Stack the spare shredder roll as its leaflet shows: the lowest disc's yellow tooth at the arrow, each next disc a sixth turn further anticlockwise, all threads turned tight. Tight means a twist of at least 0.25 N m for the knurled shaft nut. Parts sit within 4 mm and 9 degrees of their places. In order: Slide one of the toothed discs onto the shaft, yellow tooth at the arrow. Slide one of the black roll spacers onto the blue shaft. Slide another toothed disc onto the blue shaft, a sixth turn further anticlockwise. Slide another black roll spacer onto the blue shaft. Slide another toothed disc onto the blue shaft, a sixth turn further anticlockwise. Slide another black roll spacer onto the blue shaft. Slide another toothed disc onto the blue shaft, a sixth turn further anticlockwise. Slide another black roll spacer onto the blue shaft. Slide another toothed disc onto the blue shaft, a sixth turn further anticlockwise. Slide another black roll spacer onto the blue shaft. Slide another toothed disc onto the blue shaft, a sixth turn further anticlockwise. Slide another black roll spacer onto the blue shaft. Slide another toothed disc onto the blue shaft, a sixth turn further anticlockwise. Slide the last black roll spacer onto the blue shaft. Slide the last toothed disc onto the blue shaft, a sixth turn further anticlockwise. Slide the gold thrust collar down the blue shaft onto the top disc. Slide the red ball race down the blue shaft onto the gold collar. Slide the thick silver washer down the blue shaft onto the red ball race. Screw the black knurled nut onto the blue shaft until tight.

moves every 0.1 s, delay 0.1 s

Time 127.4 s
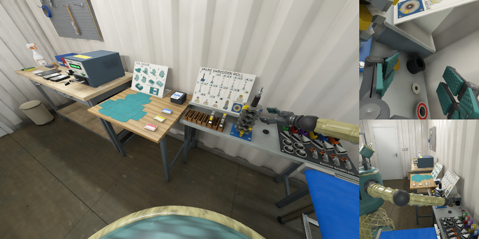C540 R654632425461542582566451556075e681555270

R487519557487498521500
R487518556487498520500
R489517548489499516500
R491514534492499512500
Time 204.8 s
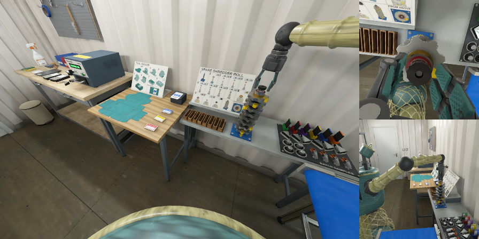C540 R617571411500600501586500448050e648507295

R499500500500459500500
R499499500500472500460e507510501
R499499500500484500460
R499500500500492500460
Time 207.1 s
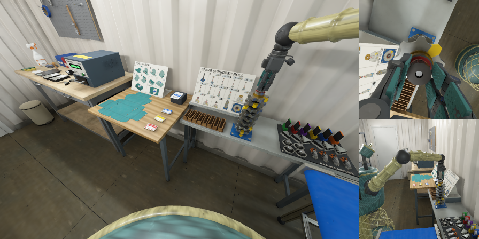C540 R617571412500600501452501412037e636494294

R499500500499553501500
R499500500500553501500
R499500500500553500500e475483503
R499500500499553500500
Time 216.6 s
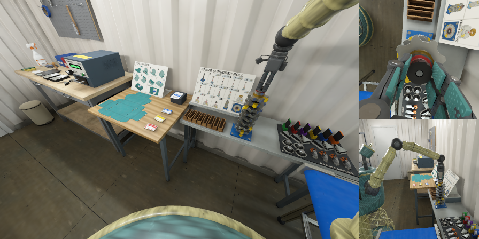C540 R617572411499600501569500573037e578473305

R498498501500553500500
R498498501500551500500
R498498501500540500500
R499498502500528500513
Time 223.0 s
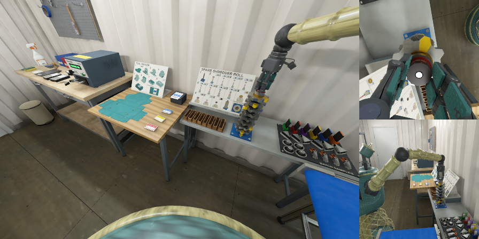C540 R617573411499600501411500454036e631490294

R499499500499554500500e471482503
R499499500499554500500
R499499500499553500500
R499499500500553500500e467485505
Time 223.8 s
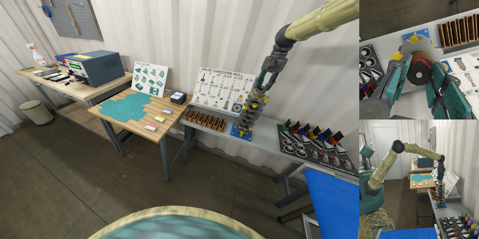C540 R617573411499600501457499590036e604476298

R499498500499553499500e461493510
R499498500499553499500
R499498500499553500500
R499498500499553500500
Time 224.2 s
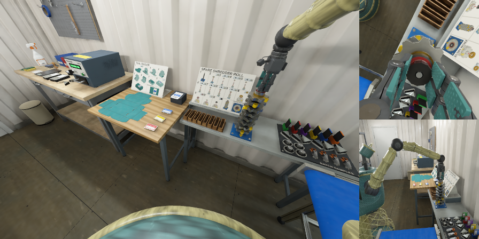C540 R617573411499600501535499594036e588473302

R499498500499553500500e462501513
R499498500499553499500
R499498500499553500500
R499498500499551500500e465508514
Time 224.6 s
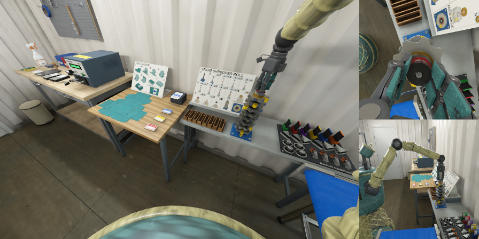C540 R617573411499600501591500541036e572473308

R499498500500541500500
R499498500500529500514
R499498500500517500500
R499499499499505499500
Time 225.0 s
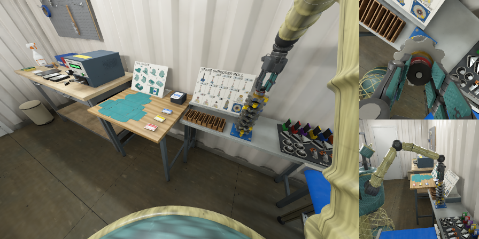C540 R617573411499600501598501482039e560476312

R501500499500481499500
R501500499500458500500e529491487
R501500499500447500500
R500500500500446500500
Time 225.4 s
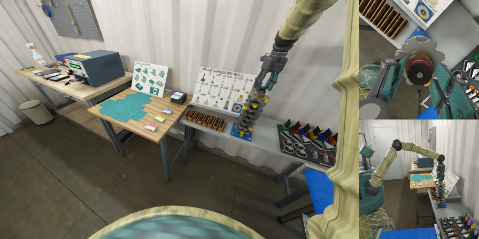C540 R617572411500600501600500506050e565475310

R499500501500445500500e540495484
R499500500500445500500
R500500499500446500500
R500500500501448500500e539501487
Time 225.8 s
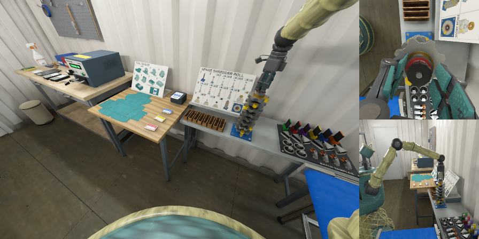C540 R617573411500600500563500577050e581473305

R499499500501459500500
R500499499500472500460
R499500500500484500460
R499500501500492500460
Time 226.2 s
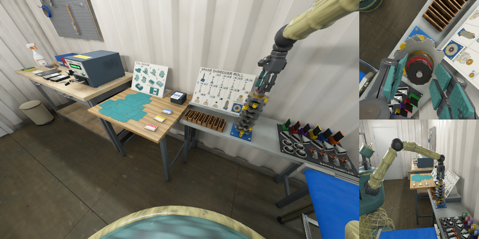C540 R617572411500600501507499600048e593473301

R499500500500497500465
hold
hold
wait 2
R499500500500513500500
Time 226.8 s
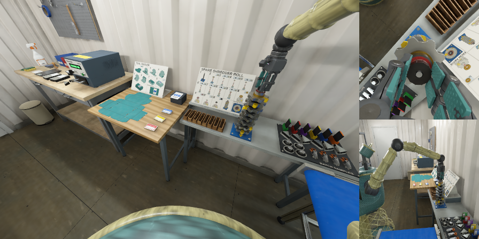C540 R617572411500600501499499600035e595474300

R499500500500527500500e483498505
R499500500500534500500
R499500500500533500500
R499500500500526500500
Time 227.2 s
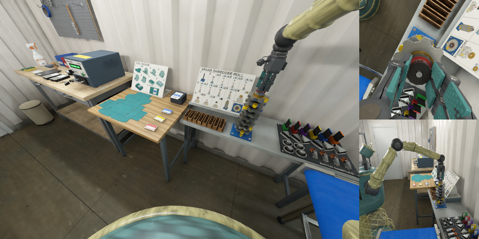C540 R617572411500600501529499596035e589473302

R499500500500518500500
R499500500500514500500
R499500500500513500500
R499500500500513500500
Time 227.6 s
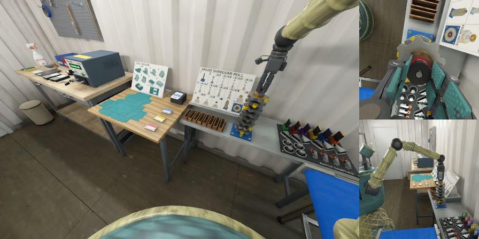C540 R617573411500600501555499583035e583473304

R499500500500512500500
R499500500500511500500
R499500500500509500500
R499500500500509500500
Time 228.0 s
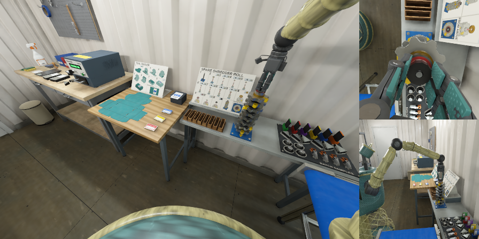C540 R617573411500600501567499574035e579473305

R499500500500509500500
R499500500500509500500
R499500500500508500500
R499500500500506500500
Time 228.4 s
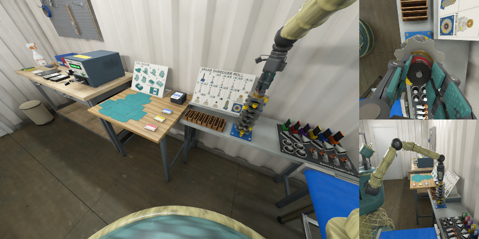C540 R617573411500600501574499567035e577473306

hold
hold
R499500500500502501535
Re504500499
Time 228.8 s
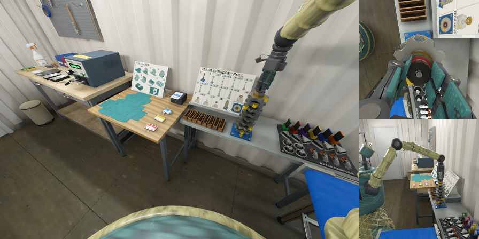C540 R617573411500600501577499564035e576473306

hold
hold
hold
hold
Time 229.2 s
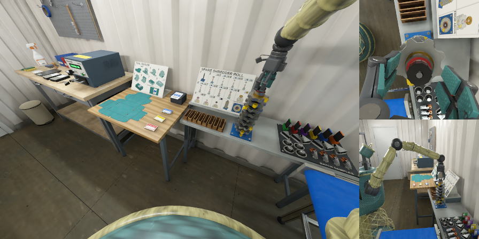C540 R617573411499600501578500563070e577473306

R500495500500500500509
R500487500
R499475498500500500528
R498464497
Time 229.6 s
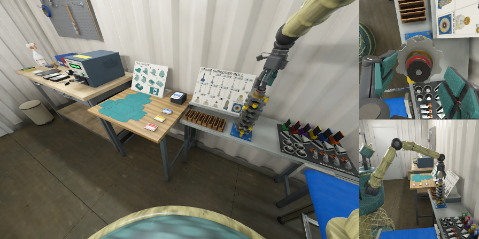C540 R617569411499600501578500563083e577472305

R495460492500500499519
R491463483e492485477
R486470474500500500504e491481470
R484479467
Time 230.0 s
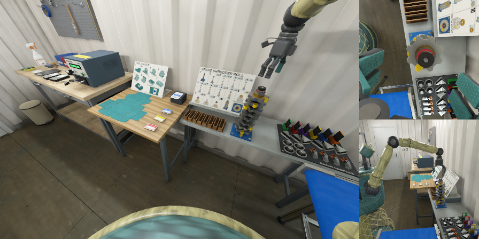C540 R614553406500600501578499563111e574467298

R484486468
R486491475
R491495486
R497499494
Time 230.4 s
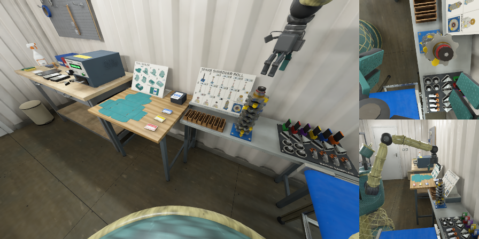C540 R608548394500600501578499563112e568460285

hold
hold
hold
hold
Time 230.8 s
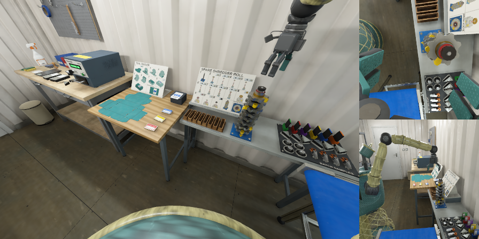C540 R608548393500600501578500563112e567459284

hold
hold
hold
hold
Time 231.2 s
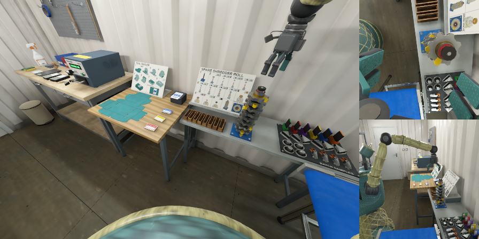C540 R608548393500600501578500563112e567459284

hold
hold
hold
hold
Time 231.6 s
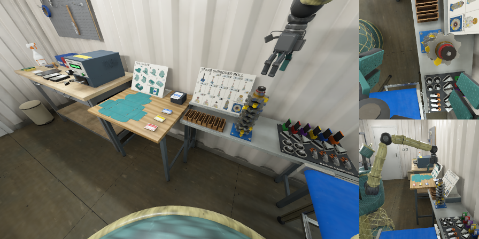C540 R608548393500600501578500563112e567459284

done
